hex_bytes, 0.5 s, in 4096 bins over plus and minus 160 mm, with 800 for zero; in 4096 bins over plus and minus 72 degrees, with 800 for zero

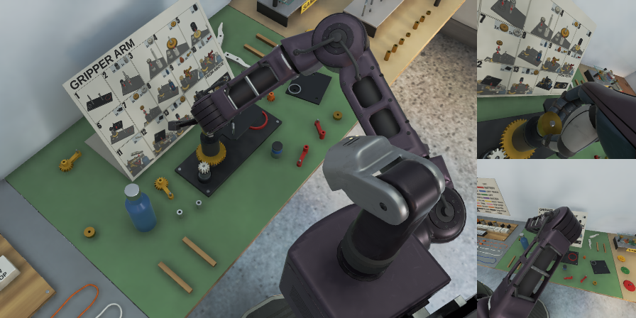R -68 854 620, 0 100 0, -4 0 100, 26, tips 11 20 104, 21 59 105, 5 58 105, -8 36 47, -18 35 42. Base. Camera 1022, 0 85 53, 100 0 0

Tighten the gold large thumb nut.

8087FF7FF8027FF854E028177FF7F57F27F3800800818807800800800800800800800800800
